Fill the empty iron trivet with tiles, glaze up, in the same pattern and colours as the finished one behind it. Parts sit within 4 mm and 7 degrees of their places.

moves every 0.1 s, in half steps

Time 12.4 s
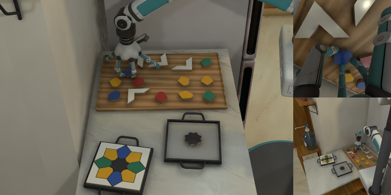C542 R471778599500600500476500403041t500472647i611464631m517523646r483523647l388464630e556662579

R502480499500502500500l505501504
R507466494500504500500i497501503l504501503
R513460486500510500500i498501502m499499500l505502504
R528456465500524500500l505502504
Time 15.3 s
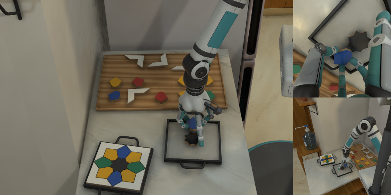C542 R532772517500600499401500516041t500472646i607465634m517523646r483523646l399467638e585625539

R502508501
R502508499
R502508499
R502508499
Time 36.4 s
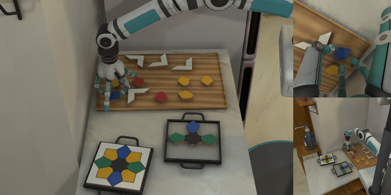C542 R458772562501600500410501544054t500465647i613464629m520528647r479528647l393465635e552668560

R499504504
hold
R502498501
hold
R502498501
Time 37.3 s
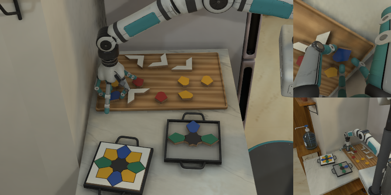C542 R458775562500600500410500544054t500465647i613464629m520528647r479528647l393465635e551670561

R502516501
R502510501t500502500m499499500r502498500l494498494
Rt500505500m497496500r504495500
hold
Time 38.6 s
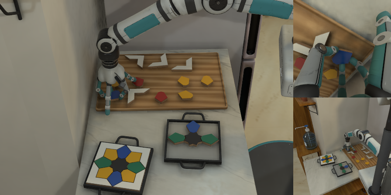C542 R458776562500600500410500544040t500472647i606466635m517523646r484522647l396466637e551671561

R515458487500498500500i496501503m498497499
R533456470500494500500
R554460449500488500500
R573470428500486500500
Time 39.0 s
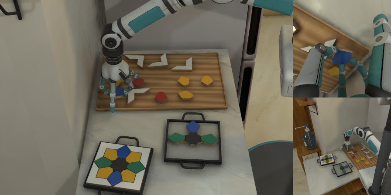C542 R464768556500600500408500540040t500472647i603467637m517523647r484522647l397466638e556658557

R586482416500486500500
R593492408499484498500
R594496407499484498500
R594498407499484498500
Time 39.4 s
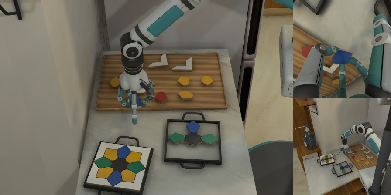C542 R483766536500600501404500529040t500472647i602467638m517523647r484522647l397466638e565643548

R596498407500484500500
R596498407498484501500
R594498407498484499500
R594498407499486498500
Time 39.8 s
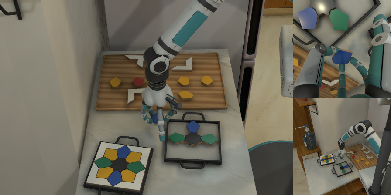C542 R503766516499600500402499518040t500472647i602467638m517523647r484522647l397466638e574634539

R594502405499486498500
R591506408499484498500
R586512416499484498500
R572516432498486501500
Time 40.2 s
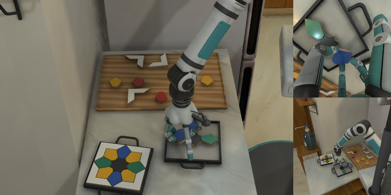C542 R522768496500600501400500507040t500472647i602467638m517523647r484522647l397466638e583630529

R552518450498490501500
R529514471498494499500
R515510487
R506502498500498500500
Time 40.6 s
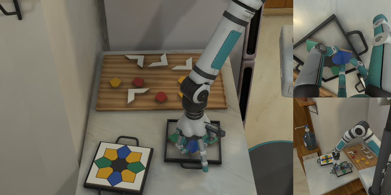C542 R529771489500600500400500501040t500472647i602467638m517523647r484522647l397466638e584630525

hold
hold
hold
R502500501
R502502499498496499500
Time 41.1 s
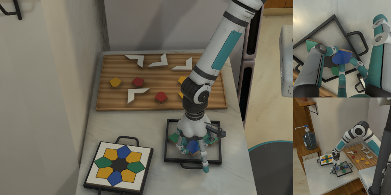C542 R530772489500600500400500501040t500472647i602467638m517523647r484522647l397466638e585631525

R502504499
R501506502
R501508502
R501508504
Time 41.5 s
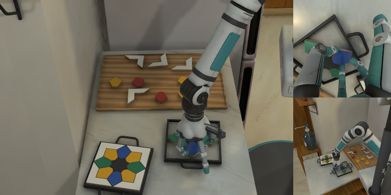C542 R530773488501600499400501499040t500472647i602467638m517523647r484522647l397466638e583632524

R503508503
R503506503
R502506501
R502506501
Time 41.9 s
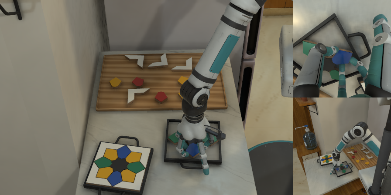C542 R530775489501600499400501499040t500472647i602467638m517523647r484522647l397466638e583633524

R502504501i499500501m497498499r502496499l496499497
hold
hold
Rt500504498m498498499r502497499l498500499
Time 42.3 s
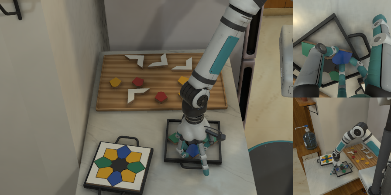C542 R530776489501600499400501499041t500472647i602467638m516523647r483522647l395466636e582633524

Rt500501500m500499500r501499500l501500501
Rt500499500i501500499m501500500r500500499
Rr500501500
Rt500499500m501501500r499501500
Rt500499500m501501500r499501500
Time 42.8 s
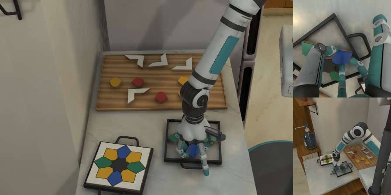C542 R530776489501600499400501499044t500470647i602467638m518524647r483524647l397466638e582633524

Rt500497500m502503500r498503500
Rt500495500i503499498m503504500r497505500l497499497
Ri507498495l494498495
Ri508497494l492498493
Ri507498494r499501499
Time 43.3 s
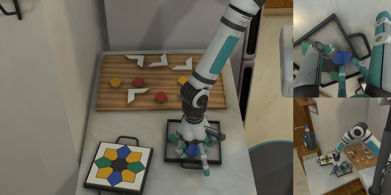C542 R530776489501600499400501499053t500465647i608465633m520528647r480528647l394465635e582633524

Rl493498494
Rl494498494
R501492502i504499497l496499496
R501484502500498500500i504499496l497499497
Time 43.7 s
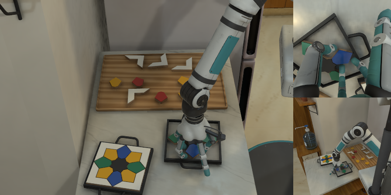C542 R530776489501600499400501499054t500465647i610464632m520528647r480528646l390464632e582633524

R503472510500492500500i503499497l496499496
R503466524500482500500t500503499m498498499r501499500l496499496
R504464551500466500500t500506499m496495499r503496500l497499497
R503468578500450500500
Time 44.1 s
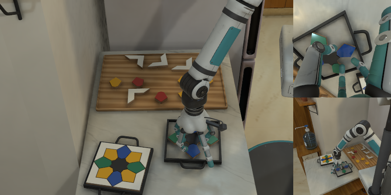C542 R530770494501600499401501485050t500468647i613463629m519527646r480527646l390465632e585628528

R504478605498438501500m498497500r503496500
R505488621498432501500t500502499i498500501r501498499l498499498
R505494629500430500500t500500501i499500500r500499500l497499497
R504496632500430500500t500501500i500500501m499499500r501499500
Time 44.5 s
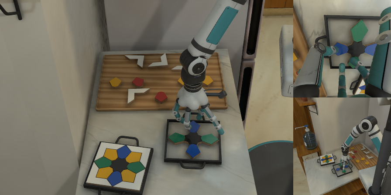C542 R530767518501600498419500441042t500471646i611464630m517524646r483524646l390465632e587622541

R504498632500430500500t500502499i498501502m499498499r501498499l499500499
R504498632500430500500t500500501i501500500m500499500r501500500l496499496
R506500631501430502500t500499500i501500499
R506498631499430502500m500501501r500501501l496498496
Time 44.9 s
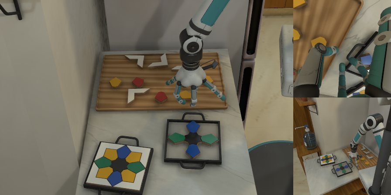C542 R531767546502600498459499409041t500472647i613463629m517523646r483523646l390465632e587620554

R506498633500430500500
R504498634500430500500l496498496
R502502632501430502500i502499498l497499497
R504504632499430502500i502499498
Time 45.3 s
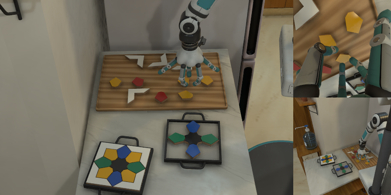C542 R532767574502600497509497400042t500471646i609465633m517524647r483524647l388463630e587620567

R505508627499430502500l499500499
R503514622501430502500i504499496
R503518599501438502500
R502518574500450500500
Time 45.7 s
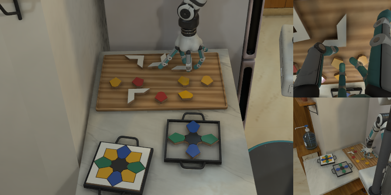C542 R532770599502600496555496417042t500471646i609465633m517524647r483524647l388464630e586624579

R502516543500470500500
R501510518502486501500
R501504504
hold
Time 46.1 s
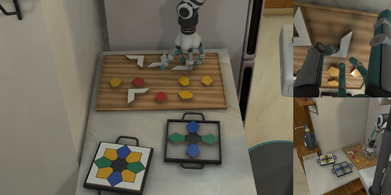C542 R533772604503600497567496425042t500471646i609465633m517524647r483524647l388464630e584626583

R500498500500500500500
hold
hold
R502506501
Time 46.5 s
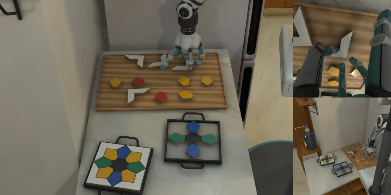C542 R532772604503600497567496426042t500471646i609465633m517524647r483524647l388464630e584626583

R502514501
R502520501
R502522499
R502518499
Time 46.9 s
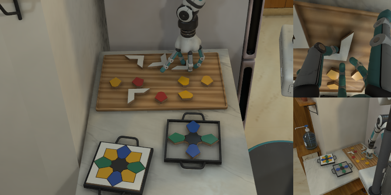C542 R532776605503600497567496426042t500471646i609465633m517524647r483524647l388464630e582628584

R502510499t500501501m499498500r501498500
Rt500504501m497495500r503496500
Rt500508500r503496500
Rt500506500m497495500r503496500
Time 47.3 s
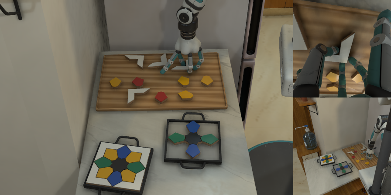C542 R532778604503600497567496425035t500474647i609465633m515520647r485521647l388464630e581629584

Rt500506500m497495500r503496500
Rt500504500m497496500r503496500
Rt500503498i503499497m498498498r501498498l499500499
Rt500505497i500500499m497496497r502496498l502501502
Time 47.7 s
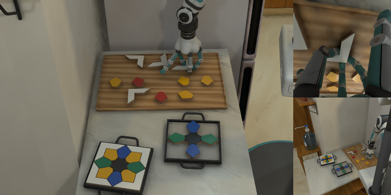C542 R532777604503600497567496425029t500478648i609465633m513518648r487519647l389464631e581629584

Ri498500502l505501504
R502490501t500507497i497501502m496495498r504496498l505502505
R502480499i498501502l505501504
R502468493i498501502l504501503
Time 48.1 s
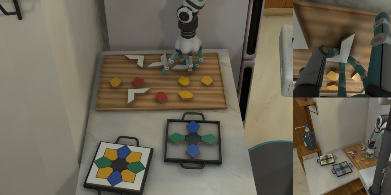C542 R533776604503600497567496425028t500479647i605466636m513518647r487518647l394465635e582628584

R503460481i495501503
R506456455i498500501
R510460425
R515472396
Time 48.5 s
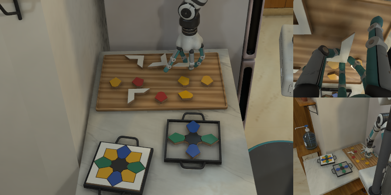C542 R534768595502600497567496425028t500479647i599468640m513518647r487518647l400467640e587622577

R517486375
R519494366
R520498364498502501500
R517498362498502501500
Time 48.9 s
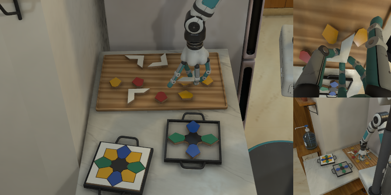C542 R537766567502600498566497425028t500479647i599468641m513518647r487518647l400467640e591618564

R519498362
R519498362
R518498364
R518498364
